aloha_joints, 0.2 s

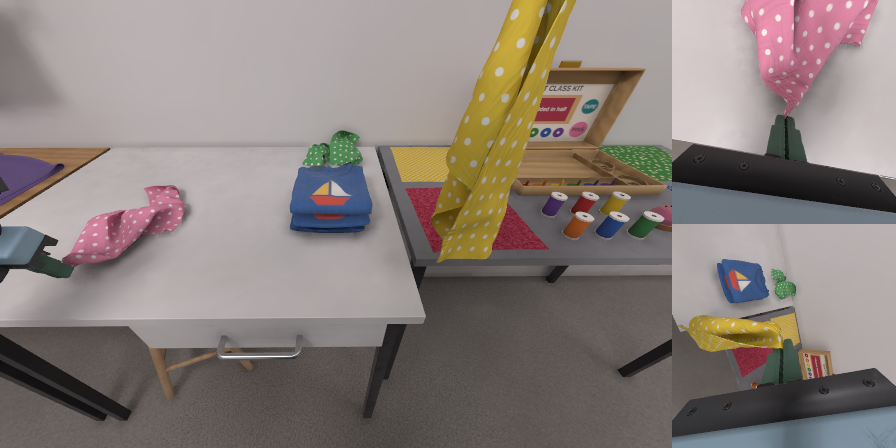R joints 163 38 -66 88 88 -99 -42, 541 -203 1269, 73 17 -66, 67 1 74, 2. L joints 112 82 -71 106 80 -77 25, 530 479 830, 36 1 -93, 1 -100 -1, 2. Torso joints 267. Base. Head 0 40. Camera 241 0 1177, 77 0 -64, 0 -100 0
[1.954, 1.422, -1.245, 1.855, 1.402, -1.336, 0.443, 0.02, 2.849, 0.659, -1.158, 1.527, 1.530, -1.735, -0.737, 0.02, 0.267, 0.000, 0.000, 0.000, 0.000, 0.697]

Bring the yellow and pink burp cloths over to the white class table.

[1.931, 1.442, -1.253, 1.878, 1.413, -1.347, 0.447, 0.00, 2.849, 0.660, -1.158, 1.529, 1.529, -1.734, -0.736, 0.00, 0.267, 0.000, 0.000, 0.000, 0.000, 0.694]
